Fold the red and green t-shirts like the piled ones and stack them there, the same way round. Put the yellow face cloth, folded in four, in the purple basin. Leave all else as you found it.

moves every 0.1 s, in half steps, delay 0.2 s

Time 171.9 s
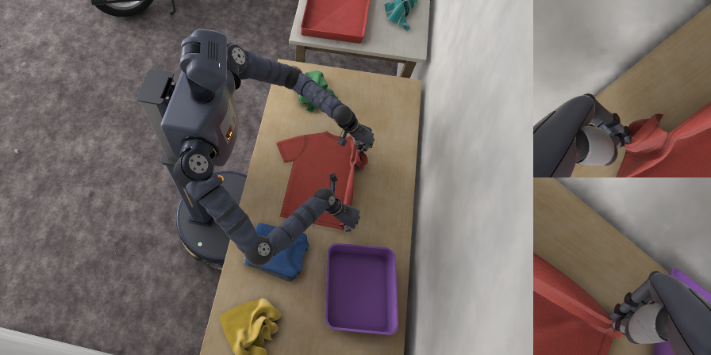C563 R571887399499600500597500477000t514542625i523550626m505552626r488547622l472549610e488824350 L588873470499600500403499522000t514442616i522455623m504448624r488453622l472451610e520843541

hold
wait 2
R496498502499498497500 L494496503499500497500
R492496502500498493500 L487494506500500493500
R486496501497500489500 L478492510497500489500
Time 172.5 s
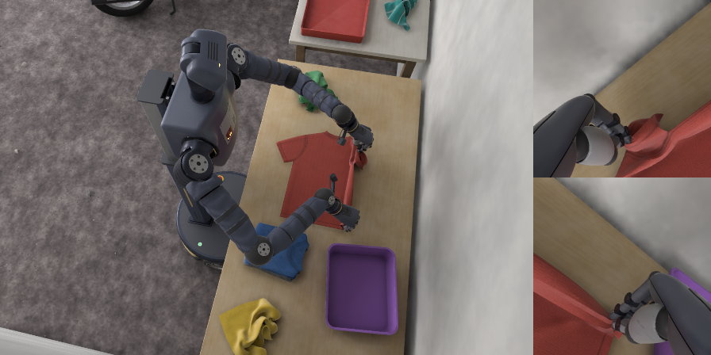C563 R571887399500600500597500477000t514542625i523550626m505552626r488547622l472549610e488824350 L588873471499600500403498522000t514442616i522455623m504448624r488453622l472451610e520843541

R481494501496500486500 L469490514496500486500
R478494501497500485500 L465492516496500484500
R479496504496500484500e480504486 L462496517497500482500
R479498504496500484500 L460500516497500482500
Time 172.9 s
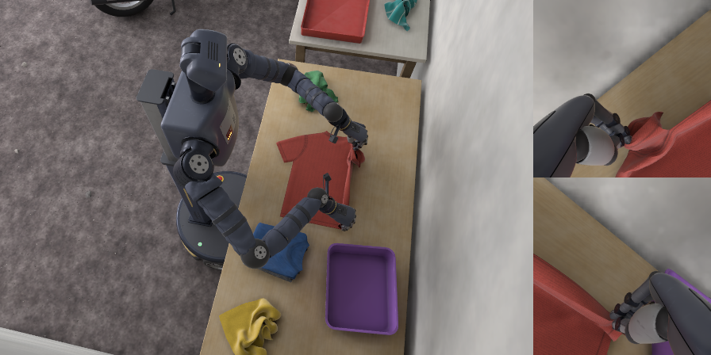C563 R568886399508600498597491478000t514542625i523550626m505552626r488547622l472549610e485825348 L583872473508600498403508522000t514442616i522455623m504448624r488453622l472451610e516845546

R482500503497500482500 L461504514497500482500
R480506502497500482500 L461512514497500482500
R482508503497500482500 L461520512497500482500
R485510503496500484500 L461526512496500484500
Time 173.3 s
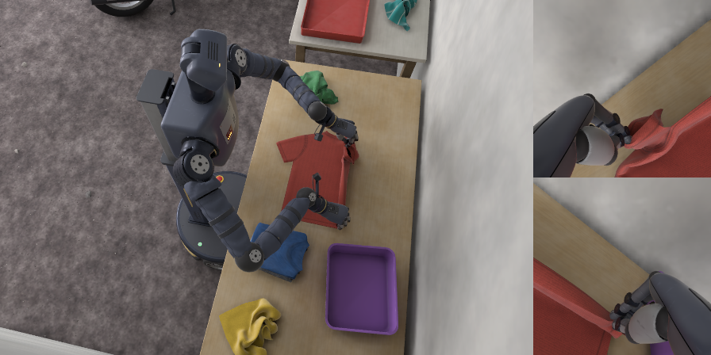C563 R564885400522598495595478478000t514542625i523550626m505552626r488547622l472549610e481827345 L575872476522598495405522522000t514442616i522455623m504448624r488453622l472451610e507848554

R485512503496500484500 L463530511496500484500
R485514503496500484500 L466532510497500485500e456508523
R485512503497500485500 L467532509498500487500
R486512504498500487500 L470532508498500487500
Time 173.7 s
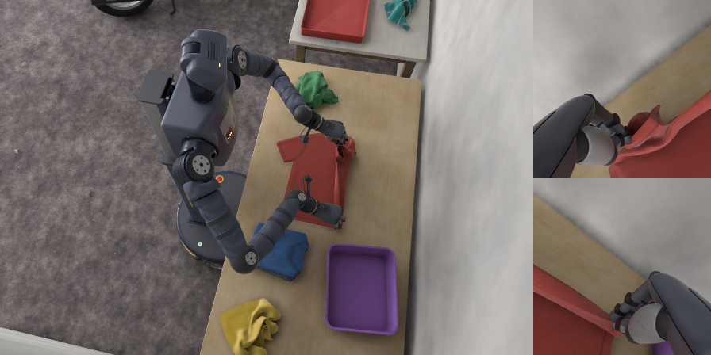C563 R561888400534594492592465479000t514542625i523550626m505552626r488547622l472549610e476831345 L567877479534594492409535521000t514442616i522455623m504448624r488453622l472451610e496851560

R486514504497500489500 L471532506497500489500
R487514502497500489500 L474534505497500489500
R487514502497500489500 L475536506497500489500
R487514502498500492500 L478534506498500492500
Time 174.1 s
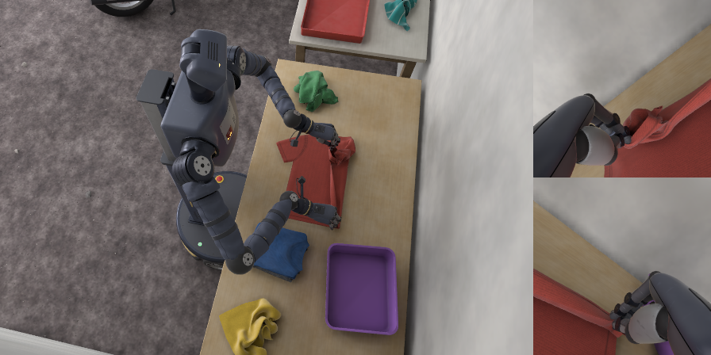C563 R559890401541591491588457480000t514542625i523550626m505552626r488547622l472549610e473835346 L562883480541591491412542520000t514442616i522455623m504448624r488453622l472451610e487853564

R489512503498500492500 L482528503498500492500
R495510501 L487522502
R497506501499500497500e502500501 L491518504499500497500
hold
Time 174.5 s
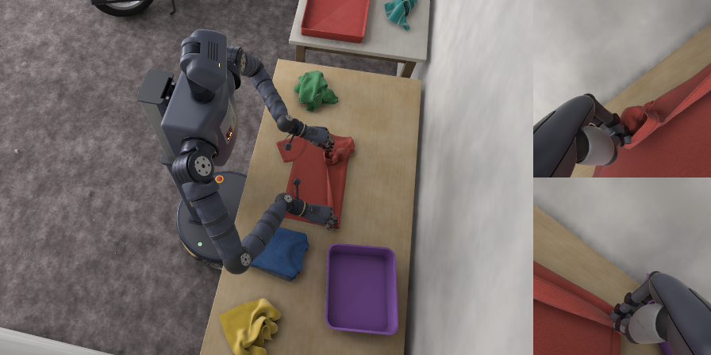C563 R556893402548587489585451481000t514542625i523550626m505552626r488547622l472549610e470838346 L557890481548587489415549520000t514442616i522455623m504448624r488453622l472451610e479855565

hold
L500500500
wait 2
R501498498 L504494500
R504496498501500503500 L510486499501500503500
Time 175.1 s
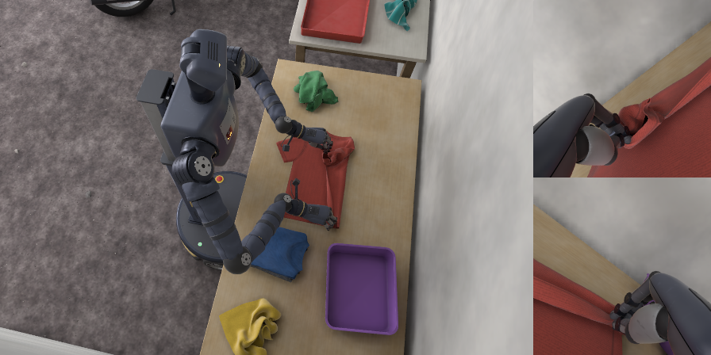C563 R556893402549587489584450481000t514542625i523550626m505552626r488547622l472549610e470838347 L556892481549587489416550519000t514442616i522455623m504448624r488453622l472451610e477855565

R509492496501500505500 L518478497501500505500
R514488496502500508500 L524474495502500508500
R516486496502500508500 L531470495503500511500e544488496
R516484496501500510500 L535466492503500511500e551488493
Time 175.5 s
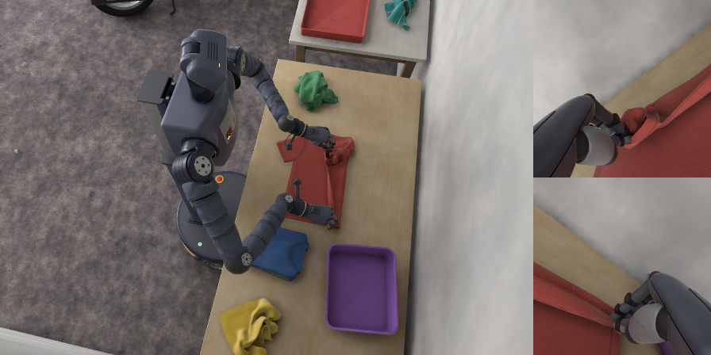C563 R557892401547588489585452481000t514542625i523550626m505552626r488547622l472549610e471837346 L558890481547588489415548520000t514442616i522455623m504448624r488453622l472451610e480855565

R516486496502500513500 L537466492503500511500e548490489
R519486495503500511500 L537470492503500511500e548490486
R519490495503500511500 L540472491502500513500
R519492495504500514500 L540476491502500513500
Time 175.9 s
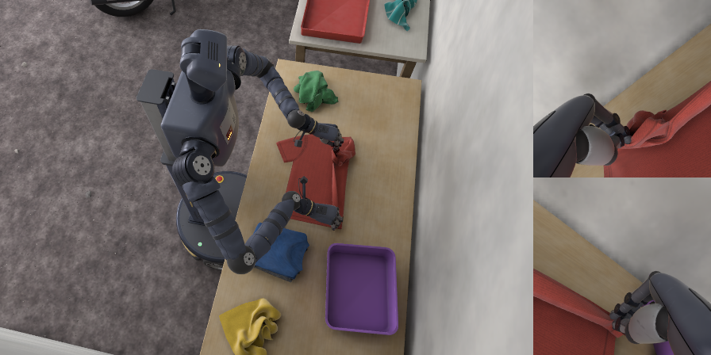C563 R561889400539592491589460480000t514542625i523550626m505552626r488547622l472549610e474834345 L566882479539592492411540521000t514442616i522455623m504448624r488453622l472451610e490853563

R521492496504500514500 L542476492502500513500
R521492496504500514500 L543478490504500514500
R522494494502500513500 L546478490504500514500
R522496494502500513500 L547480491504500514500
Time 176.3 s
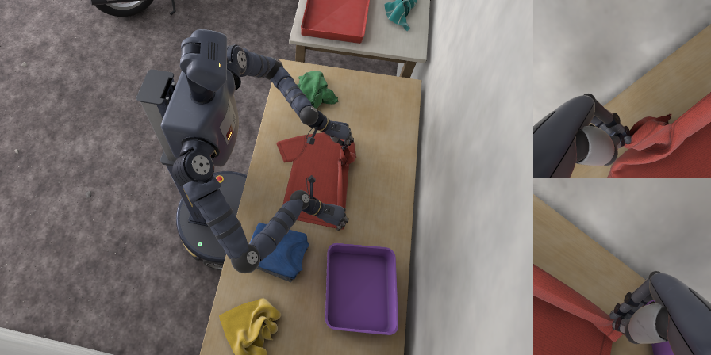C563 R564888399531595493592468479000t514542625i523550626m505552626r488547622l472549610e477831346 L574878478531595493408532521000t514442616i522455623m504448624r488453622l472451610e500850558

R522496494504500514500 L546484490502500513500
R524498495504500514500 L547488491502500513500
R526500495502500513500e526482511 L548498489502500513500
R526506495502500513500 L551508488503500511500
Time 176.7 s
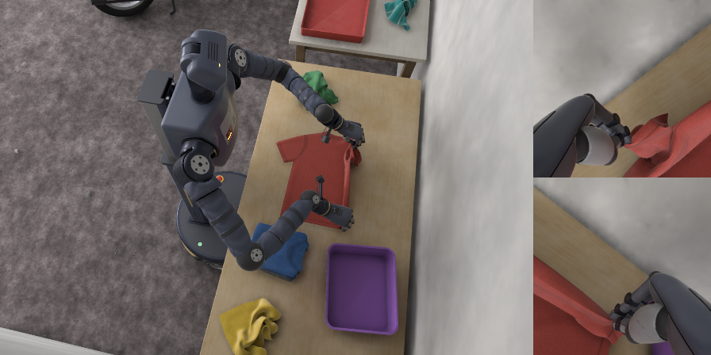C563 R569887398520598496595479478000t514542625i523550626m505552626r488547622l472549610e481828347 L584874475520598495404520522000t514442616i522455623m504448624r488453622l472451610e510848552

R527510493503500511500 L551516488503502511500
R525514494503500511500 L547520491504500509500
R515510495m500488494 L528514496501500505500
R502504501 L504506500500500500500
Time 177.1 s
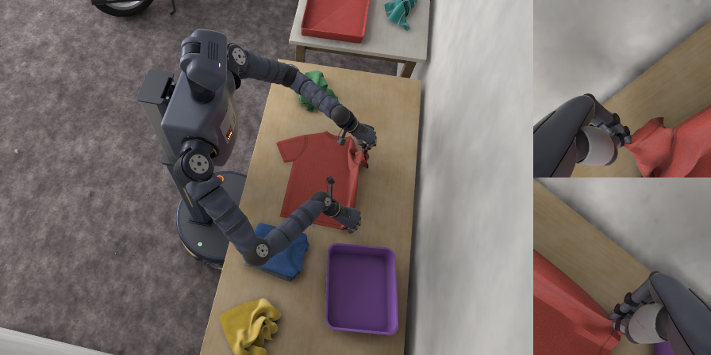C563 R574888397512599498597487478000t514542625i523551626m505552626r488547622l472549610e487825349 L594876473511599497403512522000t514442616i522455623m504448624r488453622l472451610e517845544

R485498503499500495500i496478489 L477500507499500495500
R472494504497500489500 L453498512497500489500e472510539
R469494505496500486500 L444498516496500486500
R471496506496500486500 L445500514496500486500
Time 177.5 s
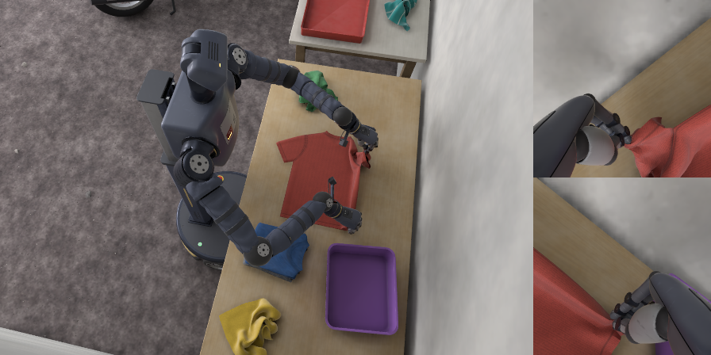C563 R574889397512599497597488478000t513542624i522551626m504552626r488547622l472549610e487826350 L594878473511599497403512522000t514442616i522455623m504448624r488453622l472451610e518845542

R474502505496500486500 L448506513497500485500
R476506505496500484500 L450512510497500485500
R477508503497500482500e478514494 L452518511496500484500
R477508503497500482500e481514496 L454520510496500484500
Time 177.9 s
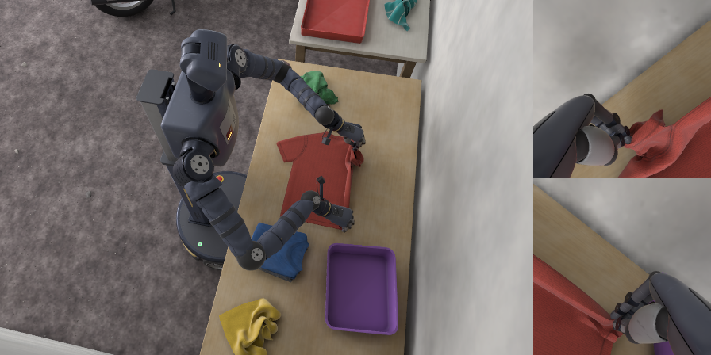C563 R569889398523597495595477479000t513542624i522551626m504552626r488547622l472549610e482829347 L583878476523597495405523522000t514442616i522455623m504448624r488453622l472451610e509848552

R481508505497500485500 L457522510497500485500
R482512503497500489500 L460524509498500487500
R485512503497500489500 L463528508497500489500
R485512503497500489500 L466534506498500492500
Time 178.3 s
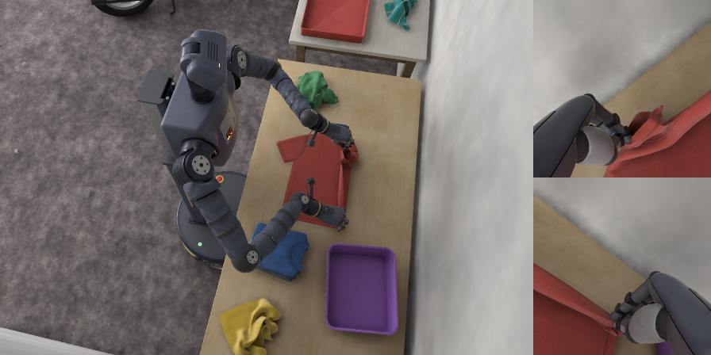C563 R565890399533594493592466479000t513542624i522551626m504552626r488547622l472549610e477832346 L575882478533594493408534521000t514442616i522455623m504448624r488453622l472451610e498852558

R487510502 L472534504500500493500
R492508502499500495500 L476532505499500495500
R495508501 L482526503e481502505
R495506501 L489518503499500497500e491500504
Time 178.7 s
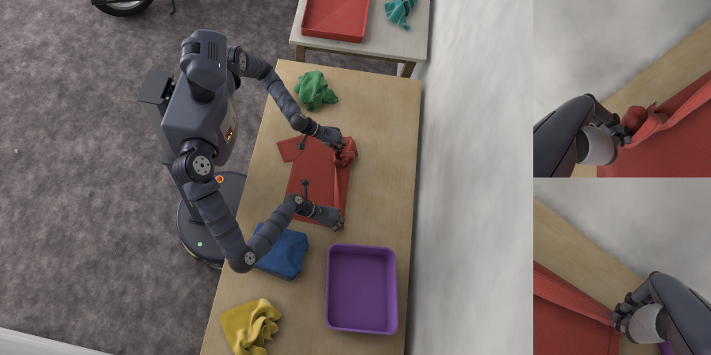C563 R562893400540591491589459480000t513542624i522551626m504552626r488547622l472549610e474835346 L567889479540591491411541521000t514442616i522455623m504448624r488453622l472451610e489855561

L495508501
R500502500
L500500500
hold
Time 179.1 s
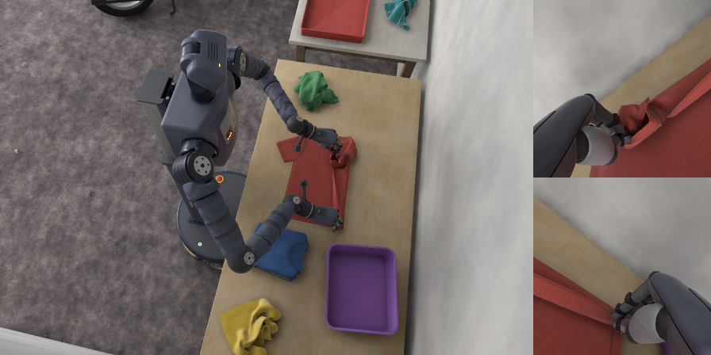C563 R561894400541591491588458480000t513542624i522551626m504552626r488547622l472549610e473836347 L565892480542590491412543520000t514442616i522455623m504448624r488453622l472451610e486855561

hold
R501500498502500508500t506535481m501489494 L502500501502500508500t505488493i498511494m501508496
R503500499503500515500t505524488i498487494m500495496r499505500l499505500 L503500499504500516500t504498498i499504497m501502498r499494500l499495500
R505498499503500518500t503502497i499504499m500507499r500510500l498513501 L504500498503500518500t502517505i500489501m500492500r499487500l499488501
R505500499504502521500t502485500i500515500m500515500r499519500l499520501 L503502499503500518500t502528508i500481503m500489501r500480500l499478501
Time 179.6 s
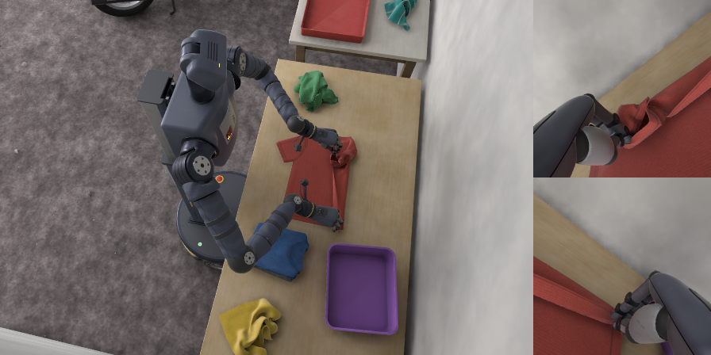C563 R561894400538592492590461479000t513542624i522551626m504552626r488547622l472549610e474836347 L565892480538592492410539521000t513442616i521454623m503448624r488453622l472451609e487855561

R504500498504502521500t503482500i500516500m500515500r500514500l500514500 L503502499505500519500t502533509i501482503m500486501r500483501l500484500
R503500499505500519500t502480501i500516499m500511500r501508499 L503500499505500519500t502542510i501474504r501491500l501492499
R504498500505500519500t500492501i500506500m500504500r501505500l502504499e519478499 L501500498503500518500t503548510i501474505r500496500l501497499
R504498500504500521500t500499500 L503500499503500518500t504554510i500468506m501490503
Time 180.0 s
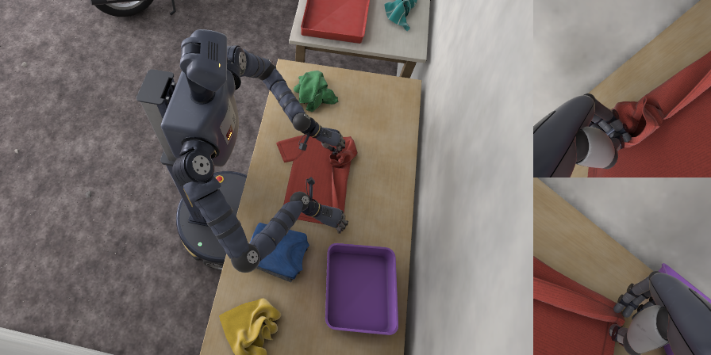C563 R561894400525597494594474478017t515532624i521563626m504565625r487564622l471567610e477833347 L565893480527596494406527521000t513443614i521453620m503443623r487435622l471432610e492853560

R504498500504500521500i500498500m500499500 L504500498503500518500t505557510i500462506m500490503
R503500499505500519500 L503502499503500518500t503514502i499489502m501497501
L501500498503500511500t499487500i500507500
R500500500501500503500 Lt499480500i500512500
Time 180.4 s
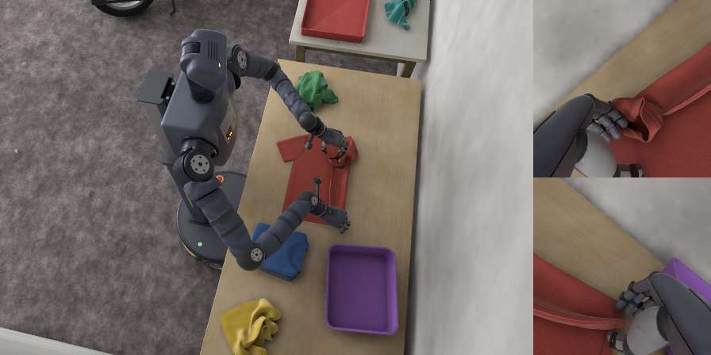C563 R562894400509600498597491477029t515525624i521569625m504569625r488568622l473571609e481829347 L565893479511599497403512522054t518495624i521420625m504432625r487431622l472429610e497852558

R500500500 Lt498487499i500508499
L499500502i500504500
Lt499497500
hold
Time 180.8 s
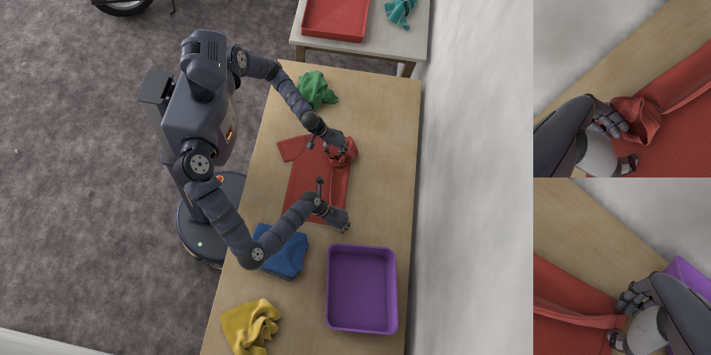C563 R562894400506600499597494477029t515525624i521568625m504568625r488568622l473571609e482828347 L565893479508600498403508522030t516477624i521431625m504432625r487431622l472429610e499852557

Lt500499500
hold
L500500500
R495500501 L497500501
R489502503501500503500 L490502501501502503500
R479502504501500505500 L480502502500502507500
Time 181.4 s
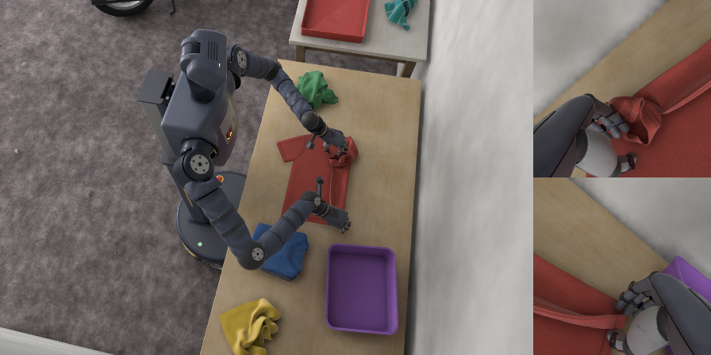C563 R562894400506600499597494477029t515525624i521568625m504568625r488568622l473571609e482828347 L565893479508600498403508522028t515474624i521432626m504432625r487431622l472429610e499852557

R471502506501500505500 L473502503501500510500
R464500509501500505500 L467502504502500508500
R460500509501500505500 L461500507502500508500
R455496509e488494488 L455496509
